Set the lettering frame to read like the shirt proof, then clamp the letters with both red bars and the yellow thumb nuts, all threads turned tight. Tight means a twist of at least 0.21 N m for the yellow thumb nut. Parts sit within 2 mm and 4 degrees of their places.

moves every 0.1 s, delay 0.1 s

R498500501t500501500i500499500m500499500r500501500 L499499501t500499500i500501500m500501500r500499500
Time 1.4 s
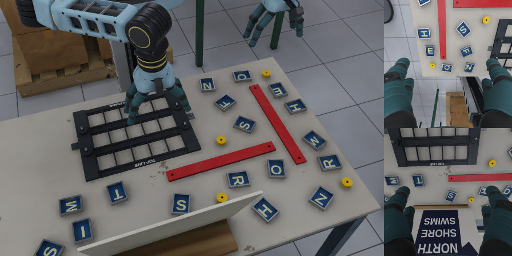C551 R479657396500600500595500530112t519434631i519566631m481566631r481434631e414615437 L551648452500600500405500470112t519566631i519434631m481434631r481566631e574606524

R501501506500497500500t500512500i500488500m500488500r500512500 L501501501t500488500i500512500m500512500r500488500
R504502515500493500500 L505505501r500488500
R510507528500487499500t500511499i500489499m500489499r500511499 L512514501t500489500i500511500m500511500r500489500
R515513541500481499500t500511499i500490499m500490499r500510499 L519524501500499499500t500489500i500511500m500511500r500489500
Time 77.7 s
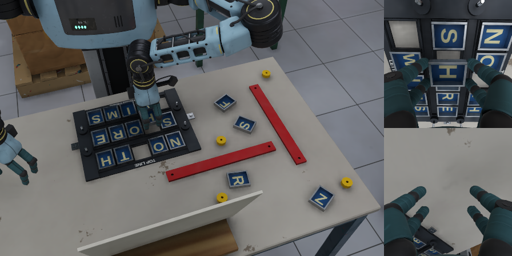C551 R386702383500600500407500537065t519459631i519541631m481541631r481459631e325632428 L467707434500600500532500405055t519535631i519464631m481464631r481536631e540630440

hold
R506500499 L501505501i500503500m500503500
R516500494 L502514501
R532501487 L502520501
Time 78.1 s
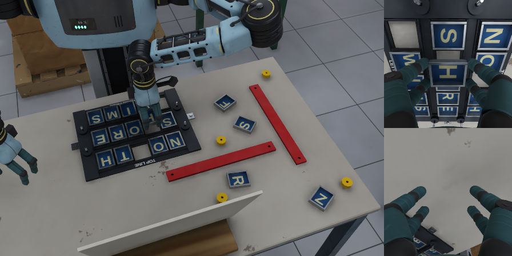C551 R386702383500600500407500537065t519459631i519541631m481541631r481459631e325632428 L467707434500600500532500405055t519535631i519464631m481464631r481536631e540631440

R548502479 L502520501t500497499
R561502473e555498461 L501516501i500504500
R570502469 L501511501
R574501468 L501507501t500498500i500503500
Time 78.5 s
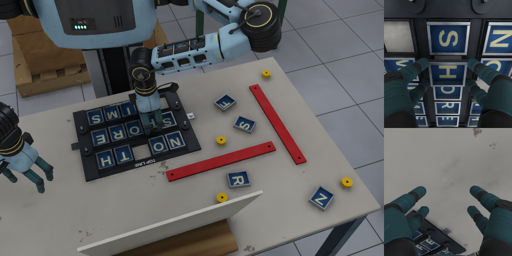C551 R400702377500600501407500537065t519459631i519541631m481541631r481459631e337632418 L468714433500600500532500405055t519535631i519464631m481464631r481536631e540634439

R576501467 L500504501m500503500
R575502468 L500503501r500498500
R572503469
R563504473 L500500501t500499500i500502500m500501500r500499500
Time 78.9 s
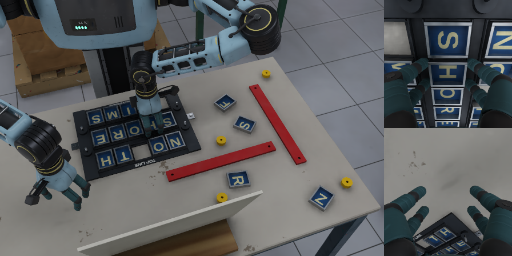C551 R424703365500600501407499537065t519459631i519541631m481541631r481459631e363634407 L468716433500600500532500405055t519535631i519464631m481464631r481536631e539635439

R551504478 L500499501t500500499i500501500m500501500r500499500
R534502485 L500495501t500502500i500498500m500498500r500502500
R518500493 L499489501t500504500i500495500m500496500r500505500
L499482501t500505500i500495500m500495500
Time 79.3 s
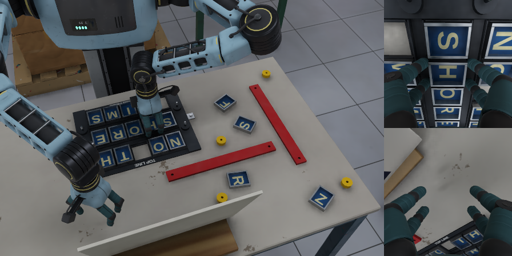C551 R443705356500600501407499537065t519459631i519541631m481541631r481459631e387638407 L468716433500600500532500405057t519536631i519463631m481463631r481536631e539635439

L498476501t500504500i500497500m500497500
L500476494500499500500
L503479482500497500500
L507484463500493500500e500490502
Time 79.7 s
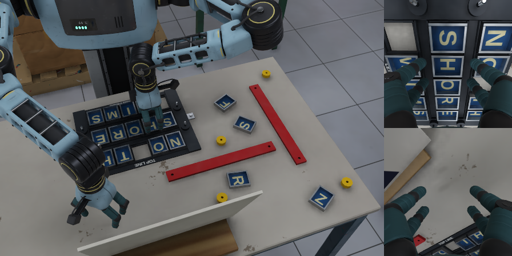C551 R445705356500600500407500537065t519459631i519541631m481541631r481459631e389638407 L468709433500600500532500405065t519541631i519459631m481460631r481540631e541632440

L511487444500490500500e497491499
L513492430500487500500e493495494
L515498423500485500500e488499489
L514502429499486499500e487504487
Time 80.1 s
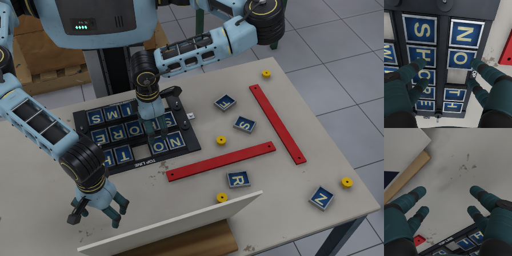C551 R445705355500600500407500537065t519459631i519541631m481541631r481459631e389638407 L471704417500600501541501409066t519541631i519459631m481460631r481540631e541629441

L512503441499489499500e486504487
L508502461498492500500
L504501480
hold
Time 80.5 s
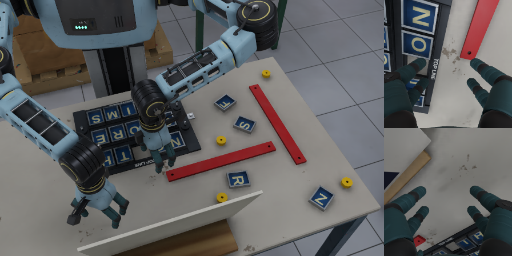C551 R445705355500600500407500537065t519459631i519541631m481541631r481459631e389638407 L475705395500600501554501416066t519541631i519459631m481460631r481540631e536630437

hold
hold
L499500500500500499500
hold
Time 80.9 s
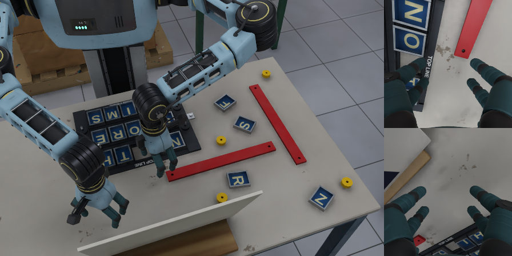C551 R445705355500600500407500537065t519459631i519541631m481541631r481459631e389638407 L476705393500600500555500417066t519541631i519459631m481460631r481540631e536630436

hold
hold
hold
R498499502
R497499502
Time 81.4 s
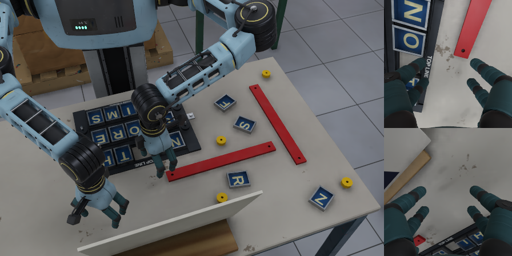C551 R445705355500600500407500537065t519459631i519541631m481541631r481459631e389638407 L476705393500600500555500417066t519541631i519459631m481460631r481540631e536630436

hold
hold
hold
hold
B500501503
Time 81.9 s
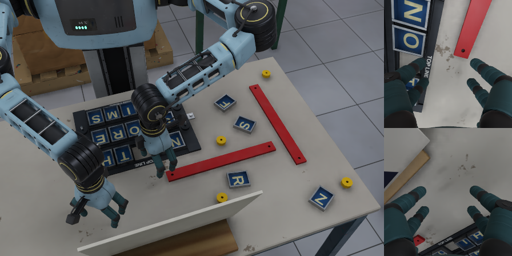C551 R445705356500600500407500537065t519459631i519541631m481541631r481459631e388638407 L476705393500600500555500417066t519541631i519459631m481460631r481540631e536630436

B500503514
B500507529
B500511543
B500514555
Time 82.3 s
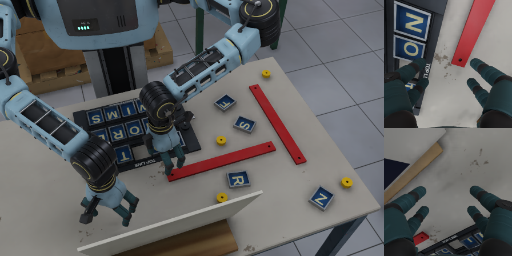C551 R454705357501600500405501531065t519459631i519541631m481541631r481459631e393638406 L483705396501600500560500420066t519541631i519459631m481460631r481540631e539630440

B500517565
B500518572
L500499502 B499519575
B499519575
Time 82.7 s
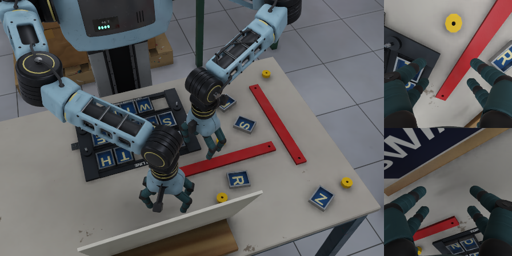C551 R488705365500600500401500513065t519459631i519541631m481541631r481459631e417638401 L509705409500600500574500433066t519541631i519459631m481460631r481540631e555630462

B499518571
B500516564
B500514554
B500511542
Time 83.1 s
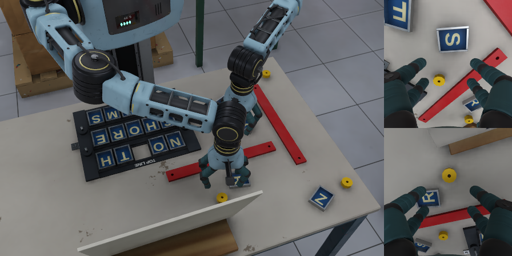C551 R521704381500600500400500493065t519459631i519541631m481541631r481459631e445638402 L533705428500600500586500449066t519541631i519459631m481460631r481540631e567630490

B500507528
B500503513
hold
hold
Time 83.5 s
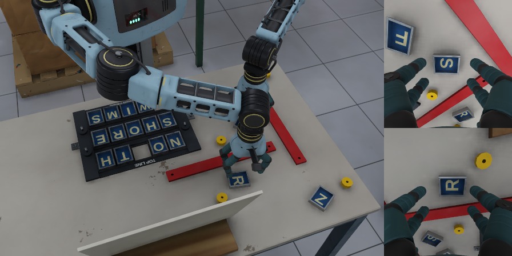C551 R532705387500600500401500486065t519459631i519541631m481541631r481459631e457638404 L540705436500600500589500455066t519541631i519459631m481460631r481540631e571630502

hold
hold
hold
hold
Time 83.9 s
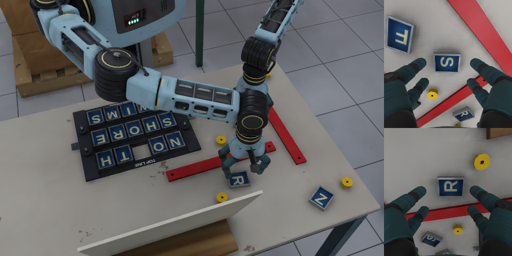C551 R531705387500600500401500486065t519459631i519541631m481541631r481459631e457638404 L540705435500600500589500455066t519541631i519459631m481460631r481540631e571630502

hold
hold
R497506499 L496513499
R496513498500501500500 L495525498500501500500
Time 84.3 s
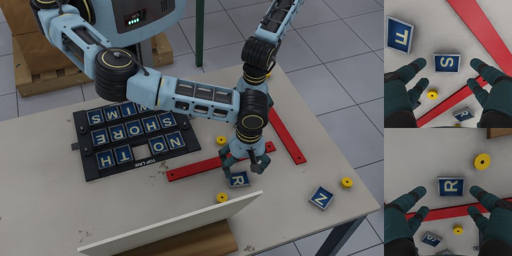C551 R531705387500600500401500486065t519459631i519541631m481541631r481459631e457638404 L540705435500600500589500455066t519541631i519459631m481460631r481540631e571630502

R494519497 L495532498
R494520497 L497528499
R495521498 L498520500
R497521500 L499512501
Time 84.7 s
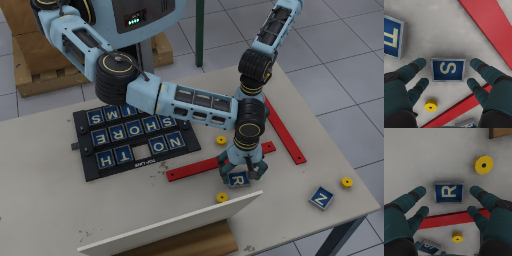C551 R530711386500600500401500487065t519459631i519541631m481541631r481459631e457640404 L539715434500600501589500454066t519541631i519459631m481460631r481540631e570634499

R498518501
R499512501 L499502501t500494500i500505500m500505500r500495500
hold
R499502501t500505500i500496500m500495500r500505500 L499501500i500505500
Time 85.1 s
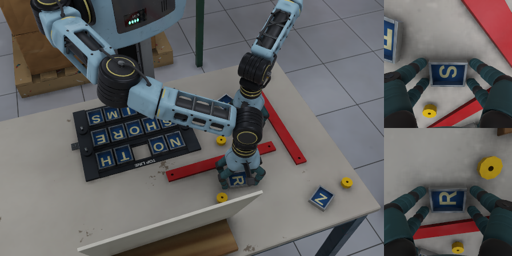C551 R530717386500600500401500487065t519459631i519541631m481541631r481459631e457644405 L539717434500600500589500454061t519538631i519461631m481461631r481539631e570636499

Lt500493500i500511499m500511499r500489499
R498500501i500496500 Lt500487499i500520497m500520497r500480497
Rt500503500i500496500m500496500r500504500 L499499500t500486498i500521496m500521496r500479496
Rt500509499i500487498m500487498r500513498 L499496500t500491499i500515498m500515498r500486498
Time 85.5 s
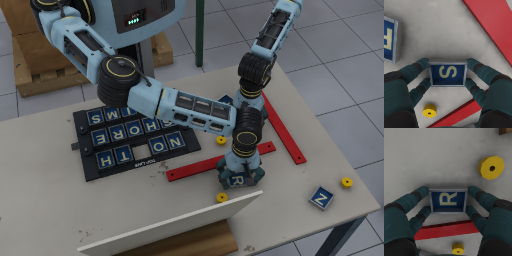C551 R530717386500600500401500487057t519464631i519537631m481537631r481464631e457644405 L539717434500600500589500454053t519534631i519465631m481465631r481535631e570636499

R499498500t500514498i500479496m500479496r500521496 L499487500t500494499i500510499m500510499r500491499
R499495501t500511498i500483497m500483497r500517497 L497478501t500496499i500507499m500507499r500494499
R498486501t500507499i500489498m500488498r500511498 L487469505500504500500t500498500i500505500m500505500r500496500e500485501
R496477502500501500500t500504499i500492499m500492499r500508499 L474466510500508500500t500498500i500504500m500503500r500498500e498482498
